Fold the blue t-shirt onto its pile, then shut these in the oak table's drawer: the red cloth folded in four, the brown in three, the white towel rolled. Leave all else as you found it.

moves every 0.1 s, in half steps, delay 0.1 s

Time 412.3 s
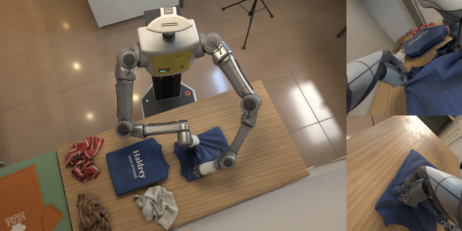C570 R523898341469594489589533531000t516538635i525553635m507553636r489551632e433849356 L538898299469595490590533530000t518455635i524439635m506442636r489446631e605817379

R476524495497500506500t502520493i498490496m499495497r500503500 L476524495t502481493i499509497m500506497r500498500
R488508499t501509497i500501499m499504499r500508500 L488508499498500502500t500495497i500501499m499498499r500492501
Rt499497499i499508499m499514499r500512500 L496500502t498509499i500493500m499491499r500489500
Rt499494500i501516500m499514500r500515500 Lt498513500i500491500m500490499r500485500
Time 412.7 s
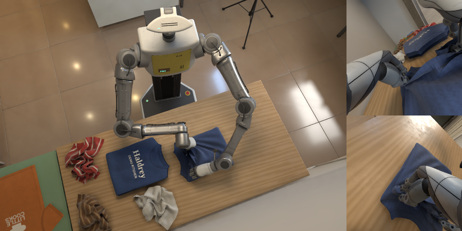C570 R519903340465593488588537530000t516538634i526554635m507554636r489554631e431850357 L533903297465593488588537530000t518455634i525440635m507441636r489444631e601825379

Rt499491500i499516500m499514500 Lt497515500i500491500m500490499r500492499
R500498502t499494501i500511501m500506501r500508500 Lt498509500i500495500m500495500r500494500
Rt500498500i499503500m500502500 Lt500503500i500499500m500499500
hold
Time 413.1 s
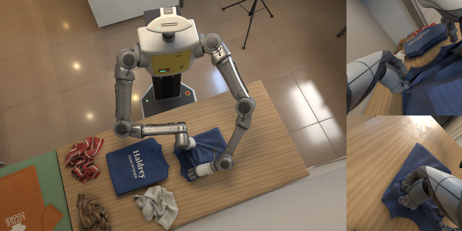C570 R518903340465593488588537530024t515531634i525571635m506571635r489569631e431850357 L533903297465593488588538530023t515469634i525430635m506429635r489431631e601825379

hold
Lt500499500
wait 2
R490500499 L490498499
R477500493 L474500495
R465500490 L465500492
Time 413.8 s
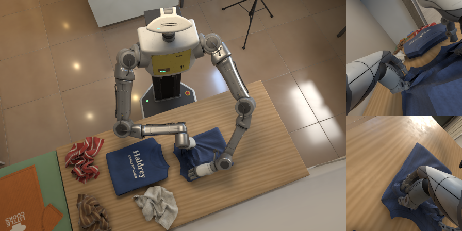C570 R518903339465593488588537530023t515531634i525570635m506570635r489570631e430850357 L532903297464593488588538530022t515468634i525430635m506430635r489430631e601825379

R463500490 L463500490
R465502490 L465500490
R467502492 L467498492
R474500495 L476498495
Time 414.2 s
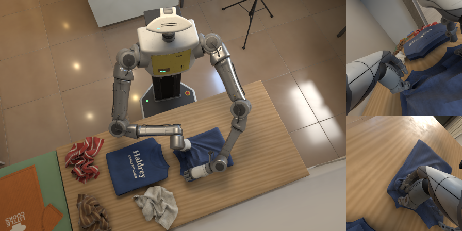C570 R510904336465593488588537530023t515531634i525570635m506570635r489570631e422849358 L524904294465593488588537530022t515468634i525430635m506430635r489430631e593827376

R490498499
hold
hold
R500498502 L500498504
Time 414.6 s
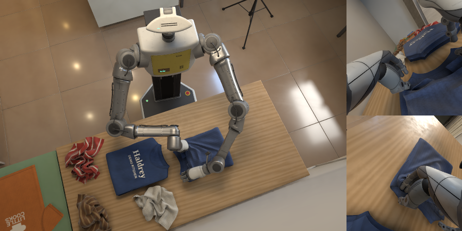C570 R507904336465593488588537530023t515531634i525570635m506570635r489570631e421849358 L522904293465593488588537530022t515468634i525430635m506430635r489430631e592827375

hold
hold
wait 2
R494480499503500494500t500498500i500502500m500502500r500503500 L496480502503500494500t499503500i500497500m500497500r500497500
R490460499503500488500t499494500i500506500m500506500r500506500 L492460501504500486500t499507500i500493500m500493500r500493500
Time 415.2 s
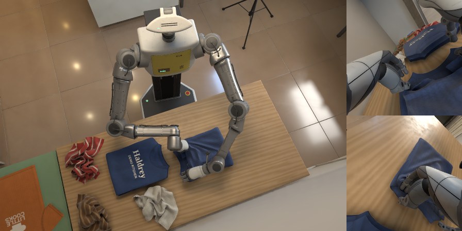C570 R507904336465593488588537530023t515531634i525570635m506570635r489570631e421849358 L522904293465593488588537530022t515468634i525430635m506430635r489430631e592827375

R488454499504500484500t499492500i500508500m500508500r500508500 L488450499504500484500t499508500i500491500m500491500r500492500
R488454499506500485500t500499500i500501500m500501500r500501500 L492452501506500485500t500501500i500499500m500499500r500499500
R488450499506504483500t500498500i500501500m500502500r500501500 L512450503508496483500t500502500i500498500m500498500r500498500
R488448499507506479500t499496500i500504500m500504500r500504500 L532446506509494479500t499504500i500496500m500496500r500496500
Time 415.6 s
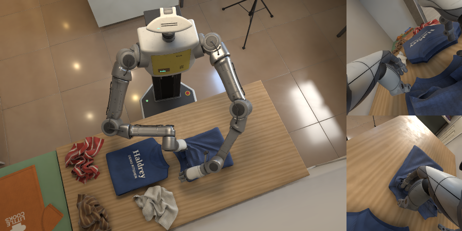C570 R505895335475596491591527531035t514525634i525577635m506577635r489577631e415846358 L520895293475596491591527531036t514475634i525423635m507423635r489423631e592814371

R490446503507508479500t499492500i500508500m500508500r500507500 L541444507509494479500t499507500i500493500m500493500r500493500
R488446503507508479500t499494500i500506500m500506500r500506500 L541442507509494479500
R488448501509508479500 L543444507509492479500
R488450499508506481500 L539448507508492481500
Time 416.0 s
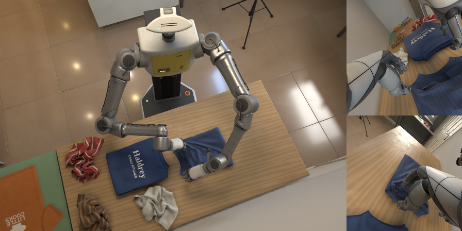C570 R504883335491599496596510527046t514520634i525582635m506582635r489582632e406845360 L529883294490599496592510537045t514480634i525418635m507418635r489418631e593794370

R494468501504504486500 L526466505506496487500
hold
hold
hold
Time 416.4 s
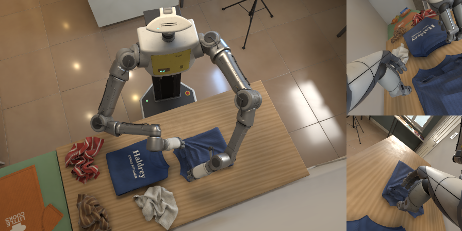C570 R502876335501600500597499524047t513519634i525582635m506583635r489583632e401844362 L535876295500600500591500541047t513481634i525418635m507417635r489417631e592783370

R500498502
hold
hold
R502498502
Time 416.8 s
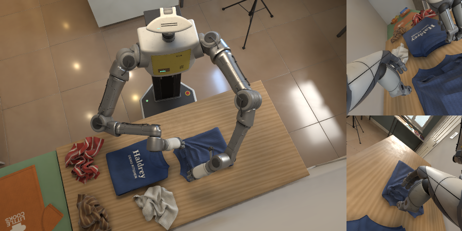C570 R502876335501600500597500524047t513519634i525582635m506583635r489583632e401844362 L535877295500600500591500540047t513481634i525418635m507417635r489417631e592783370

R504498502
hold
hold
hold
R513526506502496496500t499497500i500503500m500503500r500503500 L489526505502504496500t499504500i500497500m500497500r500496500e473518489
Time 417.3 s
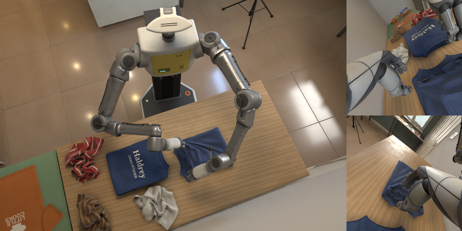C570 R503876335500600500597500524047t513519634i525582635m506583635r489583632e401844362 L535877295500600500591500540047t513481634i525418635m507417635r489417631e592783370

R527554509503494490500t499493500i500507500m500506500r500507500 L479552508503506492500i500496500m500496500
R531564510503494488500t498490500i500510500m500509500r500510500 L475564507503508490500
R531562510503492488500t498491500i500509500m500509500r500509500 L477562507503508488500
R531562512501492488500i500506500e515520508 L477562509503508488500e461562487
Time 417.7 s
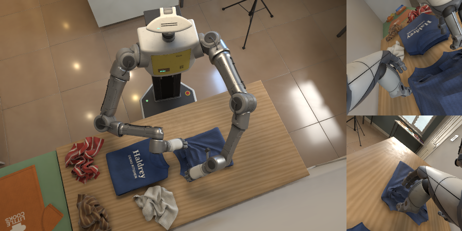C570 R507886336506600502596494527059t512513634i525589635m506588635r489589632e405850364 L532886295505600502593495537054t513484634i525414635m507414635r489413631e585788367

R529560511501494488500e526542521 L477558509503506490500e469570492
R519550508 L487550507
R507540505 L495538505
R504532502 L500532504
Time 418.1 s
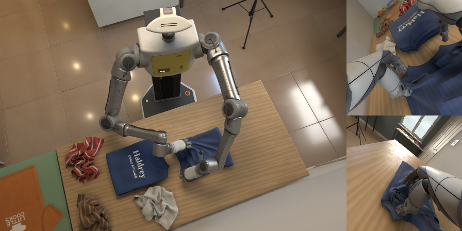C570 R514899338513599505594486532071t512508634i525595635m506594635r489595632e409858368 L527899297511599505594488532055t513485634i525414635m507413635r489413631e579800365

R503534504 L502534504
R502534504 L500534502
R502530502t500502500i500498500m500498500r500499500 L500532504t500497500i500501500m500501500r500502500
R502518502t501505500i500494500m500495500r500495500 L502518504t501494500i500505500m500505500r500505500
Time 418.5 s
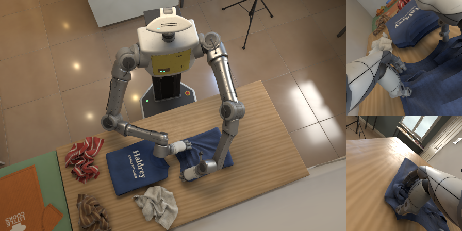C570 R514907338513599505594486532071t512508634i525595635m506594635r489595632e411861370 L527907297511599505594488532055t513485634i525414635m507413635r489413631e577807366

R502506502
R503504504500500502500i500495500m500495500r500495500 L503504504498502502500t501495500m500504500r500505500
Rt501504500i500495500m500495500r500495500 Lt501496500i500504500m500504500r500505500
R504502502500500502500t501504500i500495500m500495500r500495500 L506502503i500504500m500504500r500505500
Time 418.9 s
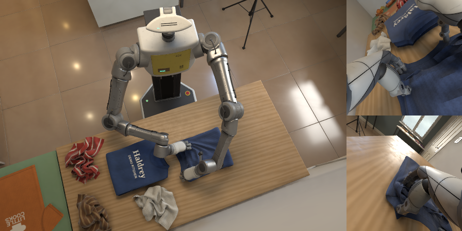C570 R514909338512599504594487532063t512510634i525589635m506590635r489590632e411862371 L527909297510599503594489532046t514480634i525418635m507418635r489418631e577810366

R504502502500500502500t501505500i500495500m500495500r500495500 L506502503500500500500t501496500i500504500m500504500r500505500
R504502502500498502500t501505500i500495500m500495500r500495500 L505502505500500502500t501496500i500504500m500504500r500505500
R504502502500500502500t501505500i500495500m500495500r500495500 Lt501496500i500504500m500504500r500505500
R504502502500500502500t501505500i500495500m500495500r500495500 L503502504t501495500i500504500m500504500r500505500
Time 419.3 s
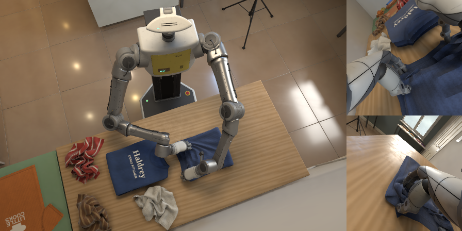C570 R515909339511599504594488532055t513514634i525585635m506585636r489584632e412862370 L528910297509600503594490532039t514478634i525422635m506423635r489424632e578810366

R502502504500500504500t501505500i500495500m500495500r500495500 L503502504500500502500t501495500i500504500m500504500r500506500
Ri500495500m500495500r500494500 Lt501495500i500504500m500504500r500506500
R502502502t501504500i500495500m500494500r500494500 L502504504500500502500t501494500i500504500m500504500r500506500
R502504502498500504500t501504500i500495500m500494500r500494500 L502504504t501494500i500504500m500504500r500506500
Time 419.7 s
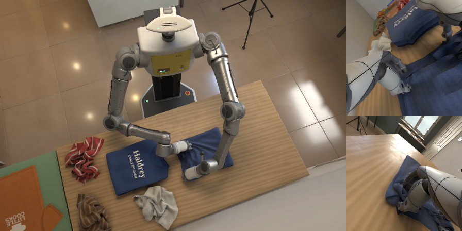C570 R516909339509599503594490532046t513519634i525581636m506581636r489577632e413862370 L528910297508600503594491532032t514475634i525426635m506428635r489431632e579810367

Rt501504500i500494500m500494500r500494500 L503504504500500502500t500498499i500504500m500504500r500506500
R500504502500500504500t501504500i500494500m500494500r500494500 Li500505500m500505500r500506500
R500504502500500504500t501504500i500494499m500494499r500494500 L502504504500500504500i500505500m500505500r500506500
R500506502500500504500t501505500i500493499m500494499r500494500 L502504504t500499500i500505500m500505500r500506500
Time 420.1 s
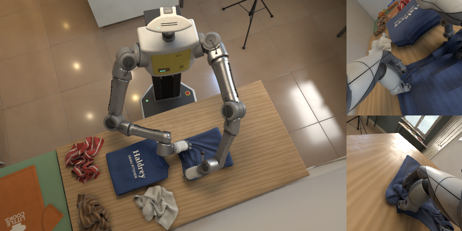C570 R517909339508600503594491532037t514522634i525577636m506575636r489570632e414862369 L529910297508600502594492532027t515474634i525430635m507432635r489438632e580811367

R500506502500500504500i500493500m500494500r500494500 L503504504t500499500i500505500m500505500r500506499
R498506502500500504500t501505500i500495500r500494500 L503504504498500502500i500505500m500505500r500506499
R498506502500500504500t501505500i499500500m500495500r500494500 Li500505500m500505500r500506500
Rt501506500i500501499m500494499r500494499 L502506504500500502500i500506500m500506500r500504500
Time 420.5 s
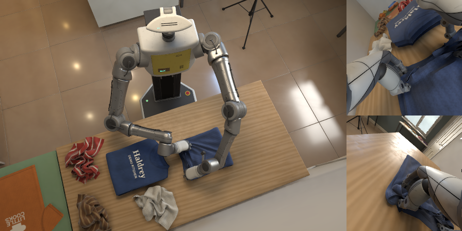C570 R517909339507600502594493532030t514525634i525574636m506571636r489563632e415861369 L529910297506600502595494532021t515474634i525436636m507438636r489445631e582811367

Rt501506500r500493499 L502506504i500506500m500506500
Rt501506500m500499500r500494499 Li500506499m500506499
Rt501507500r500495500 Li500507499m500507499
Rt501507500r500495500 Li500506499m500506499
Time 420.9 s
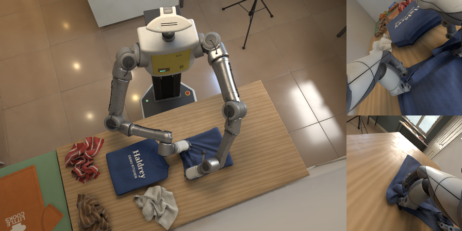C570 R517909339507600502594493533026t515529635i525574635m507569636r489556632e415861369 L529910297506600501595494532015t515474634i525442636m507443636r489448632e582811367

Rt501508499i500501500 Li500505499
Rt502509499 Lt501489499i499504499m499503498
Rt501511497i499497500m500497499r500509499 Lt503476495i497510496m499507496
Rt502522493i499490498m500493498r500512498 Lt504464488i495516492m499510494
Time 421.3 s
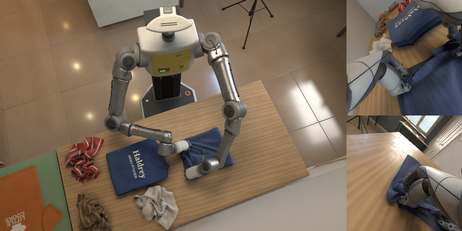C570 R517909339507600502594493533022t516534635i525575635m506569636r489555633e415861369 L529910297506600501595494532012t514474634i526446635m507447636r489448632e582811367

Rt504532486i498483495m500490496 Lt504463486i495518491m499512494
R498498502t504531486i498482495m499489496 L502496504t504465486i495517492
R500486502t503526487m499489496r500497499 L502484504t504465486
R500476502t502524488 L503474504t504466487i495518492
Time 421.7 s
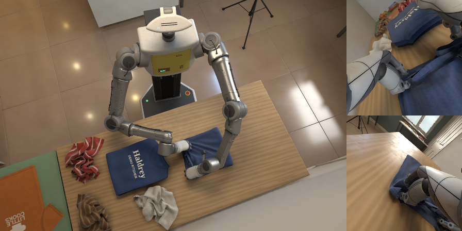C570 R517909339506600502594493533007t518546632i524570634m507569635r489567631e415861369 L529909298506600501595494532004t516468633i525448635m507447636r489448632e582811367

R502470504t502524488m500489496 L505468505t504465487i495519491
R502462504500500504500t502524488i499486495r500497499 L505462505500500502500t504465486
R503454504498500504500t502524488m500489496r500496499 L505452505500500504500t504463485
R503450504498500504500t502524488i499485495 L508448503500500504500t504463485
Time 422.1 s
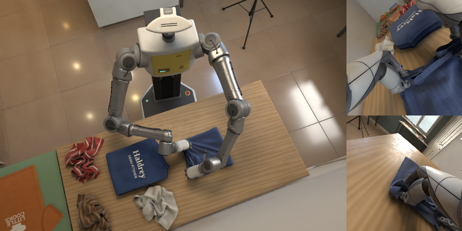C570 R517903339505600502594495533005t518547632i524569634m507567635r488565631e415859367 L530903298505600501595495532003t516468634i524450634m507447636r489447632e585805368

R505448505500500504500t502524488 L506448503500500504500t504463485
R503448504499500506500t502524488 L506450503499500506500t504463485
R503450504t502525488 L506452503497500506500t504463485
R503466504500500502500t502525488 L506464503t504463485
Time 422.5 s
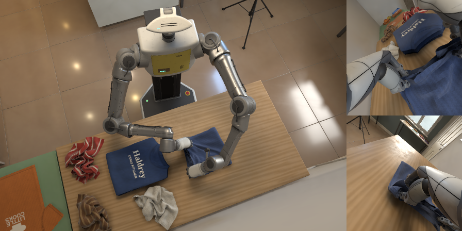C570 R518892340502600500595498533005t518547632i524569634m507567635r488564631e415854362 L531892298501600500595498532003t516468634i525449635m508446636r489447632e590797369

R502484504t502525488 L502484504t504463485m498513493
Rt502525488m499489496 Lt504463485
Rt502525488 Lt504463485
Rt503525488r500496499 Lt504464485
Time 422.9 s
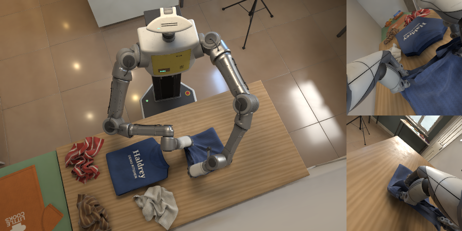C570 R519887340501600500595499533005t518547632i524569634m507567635r488564631e416852361 L532888298500600500595500532003t516467634i525449635m504447636r489447632e592794370

Rt503525487i499484495m500488495 Lt504464485
Rt503525487 Lt504464485
Rt503526487 L502498502t504464485
Rt503526487r500496498 L502498500t504464485
Rt503526487 Lt504464485
Rt503526487 Lt504464485
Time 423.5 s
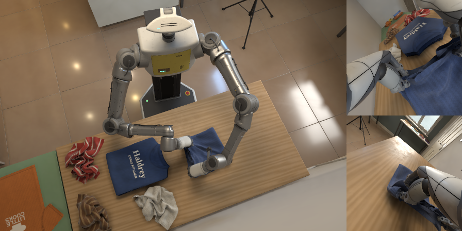C570 R518888340501600500595499533005t518547632i524569635m507567636r488564631e416852361 L532888298500600500595500532003t516467634i525449635m504447636r489448632e592794370

R500498502t503526487 Lt504464485
Rt503526487 Lt504464485
Rt503526487 Lt504464485
Rt503526487 Lt504464485
Rt503526487 Lt504464485
Rt503526487 Lt504464485
Rt503526487 Lt504464485
Rt503526487 Lt504464485
Rt503526487 Lt504464485
Rt503526487 Lt504464485
Rt503526487 Lt504464485
Rt503526487 Lt504464485
Rt503526487 Lt504464485
Rt503526487 Lt504464485
Rt503526487 Lt504464485
Rt503526487 Lt504464485
Rt503526487 Lt504464485
Rt503526487 Lt504464485
Rt503526487 Lt504464485
Rt503526487 Lt504464485
Rt503526487 Lt504464485
Rt503526487 Lt504464485
Rt503526487 Lt504464485
Rt503526487 Lt504464485
Rt503526487 Lt504464485
Rt503526487 Lt504464485
Rt503526487 Lt504464485
Rt503526487 Lt504464485
Rt503526487 Lt504464485
Rt503526487 Lt504464485
Rt503526487 Lt504464485
Rt503526487 Lt504464485
Rt503526487 Lt504464485
Rt503526487 Lt504464485
Rt503526487 Lt504464485
Rt503526487 Lt504464485
Rt503526487 Lt504464485
Rt503526487 Lt504464485
Rt503526487 Lt504464485
Rt503526487 Lt504464485
Rt503526487 Lt504464485
Rt503526487 Lt504464485
Rt503526487 Lt504464485
Rt503526487 Lt504464485
Rt503526487 Lt504464485
Rt503526487 Lt504464485
Rt503526487 Lt504464485
Rt503526487 Lt504464485
Rt503526487 Lt504464485
Rt503526487 Lt504464485
Rt503526487 Lt504464485
Rt503526487 Lt504464485
Rt503526487 Lt504464485
Rt503526487 Lt504464485
Rt503526487 Lt504464485
Rt503526487 Lt504464485
Rt503526487 Lt504464485
Rt503526487 Lt504464485
R502484504t503526487 L502484504t504464485
R503462504t503526487 L505460505t504464485
R505446505t503526487 L507446505t504464485
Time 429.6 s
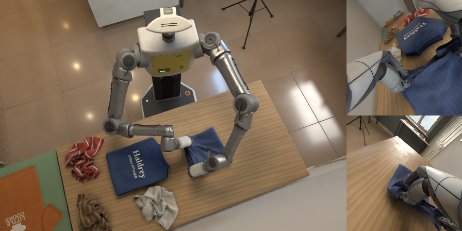C570 R519885340501600500595499533005t518547632i524569635m507567636r488564631e416850360 L532886298500600500595500532003t516467634i525449635m504447636r489448632e593791370

R505442507t503526487 L507444505t504464485
R505444507t503526487 L507444505t504464485
R505444505t503526487 L508444503t504464485
R505444505t503526487 L508444503t504464485
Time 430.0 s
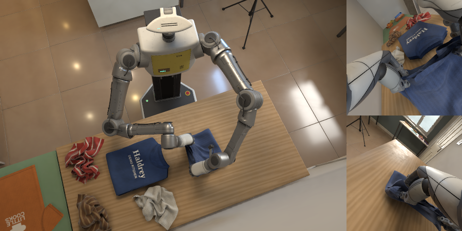C570 R520875341501600500595499533005t518547632i524569635m507567636r488564631e417846357 L534875299500600499595500532003t516467634i525449635m504447636r489448632e595784371

R505444505t503526487 L507444505t504464485
R505444505t503526487 L507442505t504464485
R503442504t503526487 L503442504t504464485
R502442504t503526487 L504442502t504464485
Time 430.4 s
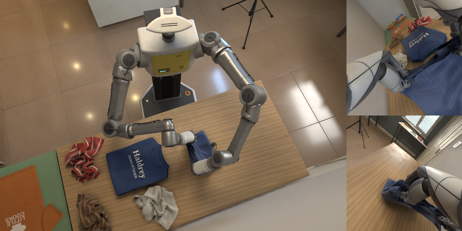C570 R521863341501600500595499533005t518547632i524569635m507567636r488564631e419840353 L535863299500600499595500532003t516467634i525449635m504447636r489448632e596775374

R502442504t503526487 L504442502t504464485
R502442502t503526487 L502440502t504464485
R502442504t503526487 L502440502t504464485
R502442504t503526487e516472486 L503442504t504464485
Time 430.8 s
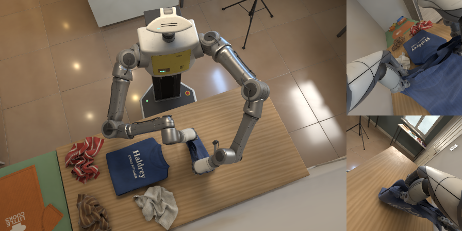C570 R522849341501600500595499533005t518547632i524569635m507567636r488564631e421831348 L536849299500600499595500532003t516467634i525449635m504447636r489448632e597765377

R502442502t503526487e518470486 L503442504t504464485
R500442502t503526487e512468487 L500440502t504464485
R496442502t503526487 L496442500t504464485
R492444501t503526487 L492444499t504464485
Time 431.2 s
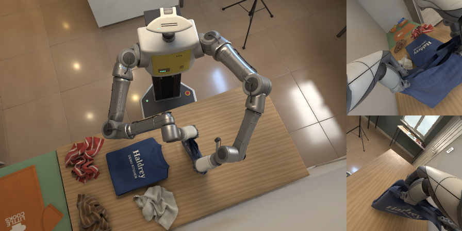C570 R522838341501600500594499533005t518547632i524569635m507567636r488564631e423826346 L536838299500600499595500532003t516467634i525449635m504447636r489448632e596760378

R490444501t503526487 L490444499t504464485
R490444501t503526487 L492444501t504464485
R492446501t503526487 L492444501t504464485
R492444501t503526487 L492444499t504464485
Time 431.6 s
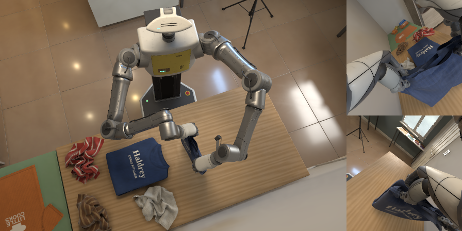C570 R520826341501600500595499533005t518547632i524569635m507567636r488564631e423818344 L534826299500600500595500532003t516467634i525449635m504447636r489448632e594754380

R492444499t503526487 L492444499t504464485
R494458499t503526487 L494458501t504464485e480486498
R498482504t503526487 Lt504464485
Rt503526487 L500496502t504464485
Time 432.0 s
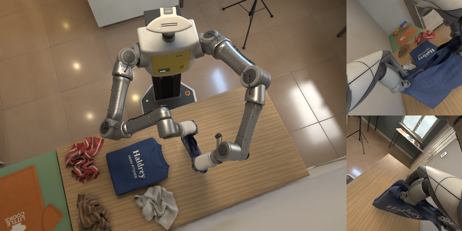C570 R519815340501600500594499533005t518547632i524569635m507567636r488564631e424811342 L533815298500600500595500532003t516467634i525449635m504447636r489448632e591748381

R500498502t503526487 Lt504464485
Rt503526487 Lt504464485
Rt503526487 Lt504464485
Rt503526487 Lt504464485
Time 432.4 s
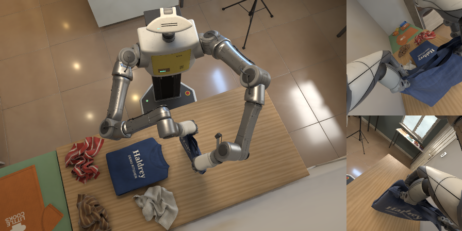C570 R519815340501600500594499533005t518547632i524569635m507567636r488564631e424811342 L533815298500600500595500532003t516467634i525449635m504447636r489448632e591748381

Rt503526487 Lt504464485
Rt503526487 Lt504464485
Rt503526487 Lt504464485
Rt503526487 Lt504464485
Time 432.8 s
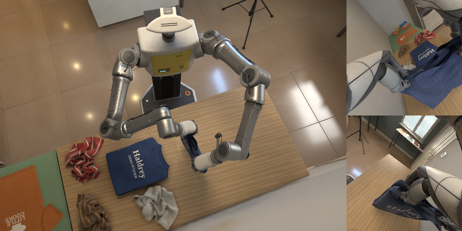C570 R519815340501600500594499533005t518547632i524569635m507567636r488564631e424811342 L533815298500600500595500532003t516467634i525449635m504447636r489448632e591748382

Rt503526487 Lt504464485
Rt503526487 Lt504464485
Rt503526487 Lt504464485
Rt503526487 Lt504464485
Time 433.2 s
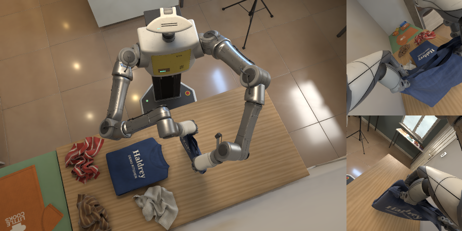C570 R519815340501600500595499533005t518547632i524569635m507567636r488564631e424811342 L533815298500600500595500532003t516467634i525449635m504447636r489448632e591748382

Rt503526487 Lt504464485
Rt503526487 Lt504464485
Rt503526487 Lt504464485
Rt503526487 Lt504464485
Rt503526487 Lt504464485
Rt503526487 Lt504464485
Rt503526487 Lt504464485 B500497500
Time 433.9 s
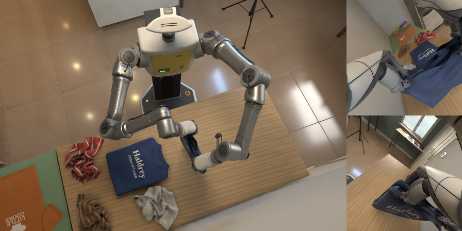C570 R519815340501600500594499533005t518547632i524569635m507567636r488564631e424811342 L533815298500600500595500532003t516467634i525449635m504447636r489448632e591748382

Rt503526487 Lt504464485 B500490500
Rt503526487 Lt504464485 B500480500
Rt503526487 Lt504464485 B499469500
Rt503526487 Lt504464485 B499459500
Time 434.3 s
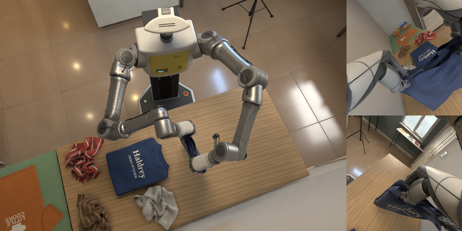C570 R514815339500600500594500533005t518547632i524569635m507567636r488564631e419811342 L528815297500600500595501532003t516467634i525449635m504447636r489448632e587748381

Rt503526487 Lt504464485 B499451500
Rt503526487 Lt504464485 B499445500
Rt503526487 Lt504464485 B499440500
Rt503526487 Lt504464485 B499436500
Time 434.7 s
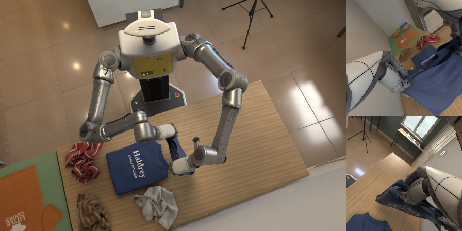C570 R490815335501600500595499533005t518547632i524569635m507567636r488564631e398811338 L504815293500600500595500532003t516467634i525449635m504447636r489448632e566748377

Rt503526487 Lt504464485 B499434499
Rt503526487 Lt504464485 B498434499
Rt503526487 Lt504464485 B498436500
Rt503526487 Lt504464485 B499439500
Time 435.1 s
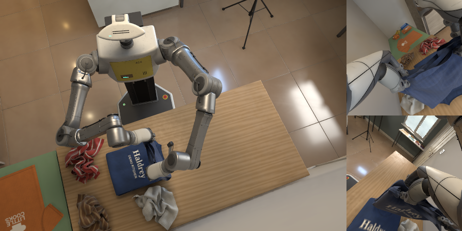C570 R462815330501600500595499533005t518547632i524569635m507567636r488564631e370811333 L476815288500600500595500532003t516467634i525449635m504447636r489448632e538748372

Rt503526487 Lt504464485 B499445500
Rt503526487 Lt504464485 B499452500
Rt503526487 Lt504464485 B499460499
Rt503526487 Lt504464485 B500470499
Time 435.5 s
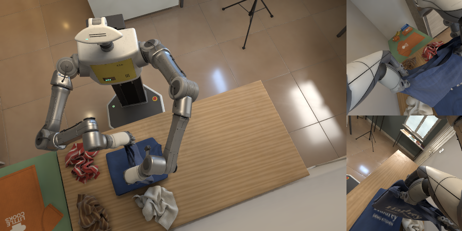C570 R436815326501600500595499533005t518547632i524569635m507567636r488564631e342811328 L450815283500600500595500532003t516467634i525449635m504447636r489448632e509748367

Rt503526487 Lt504464485 B500481500
Rt503526487 Lt504464485 B500491500
Rt503526487 Lt504464485
Rt503526487 Lt504464485
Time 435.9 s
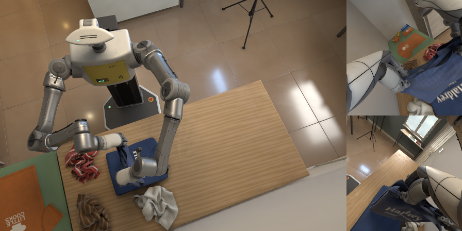C570 R432815325501600500595499532005t518547632i524569635m507567636r488564631e337811327 L446815283500600500595500532003t516467634i525449635m504447636r489448632e504748366

Rt503526487 Lt504464485
Rt503526487 Lt504464485
Rt503526487 Lt504464485
Rt503526487 Lt504464485
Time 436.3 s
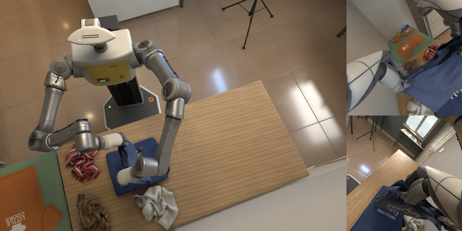C570 R432815325501600500595499532005t518547632i524569635m507567636r488564631e337811327 L446815283500600500595500532003t516467634i525449635m504447636r489448632e504748366

Rt503526487 Lt504464485
Rt503526487 Lt504464485
Rt503526487 Lt504464485
Rt503526487 L500498504t504464485
